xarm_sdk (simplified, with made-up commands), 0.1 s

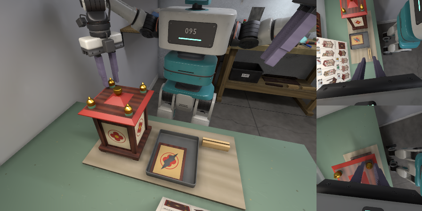R 436 -233 269, 0 0 -100, -94 33 0, 36. L 374 258 409, 3 -31 -95, -99 -11 0, 28. Base. Camera 840 122 552, -73 -28 -62, -37 93 1
right.set_servo_cartesian([435.7, -233.3, 269.4, 180.0, -0.2, -109.5])
right.set_gripper_position(241)
left.set_servo_cartesian([373.7, 258.2, 409.5, 180.0, -18.1, -83.6])
left.set_gripper_position(184)
base.move(0.0, 0.0, 0.0)

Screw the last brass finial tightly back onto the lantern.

right.set_servo_cartesian([435.6, -233.3, 272.4, 180.0, -0.2, -109.5])
left.set_servo_cartesian([373.9, 258.1, 409.3, 180.0, -18.1, -83.6])
